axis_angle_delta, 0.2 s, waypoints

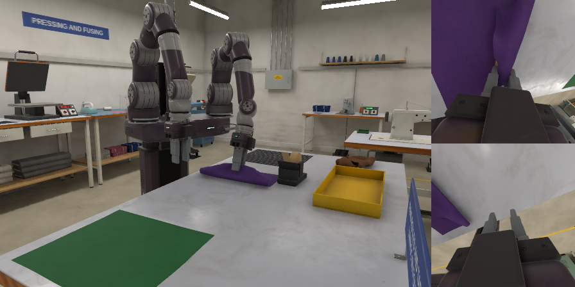R 347 -193 961, -1 0 -100, 13 -99 0, 32. L 395 15 905, 12 -31 -94, 36 -87 33, 24. Base. Camera 1190 -677 1195, -79 59 -19, 60 80 0

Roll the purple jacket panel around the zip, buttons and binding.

right position: 0.0 0.0 0.0
left position: -0.5 1.2 -0.7; rotation: -0.92 -0.40 0.00 17.5; gripper: 2.1
base: 0.0 0.0 0.0
